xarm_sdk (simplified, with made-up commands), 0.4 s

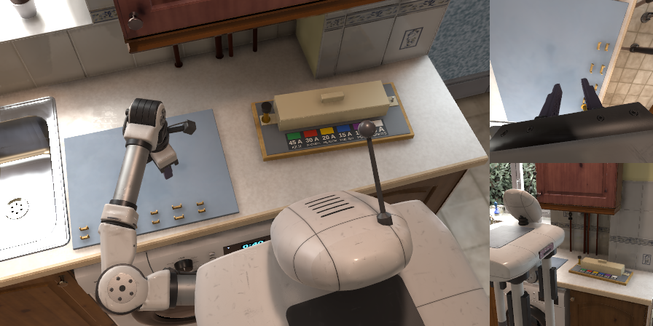R 632 207 129, 1 -1 -100, -96 -29 0, 37. Base. Camera -58 200 1252, 49 -14 -86, -30 -95 -1
arm.set_servo_cartesian([631.6, 207.2, 129.2, -179.7, -0.6, -73.3])
arm.set_gripper_position(288)
base.move(0.0, 0.0, 0.0)

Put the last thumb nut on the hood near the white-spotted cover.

arm.set_servo_cartesian([593.5, 302.0, 128.2, -180.0, -0.2, -53.6])
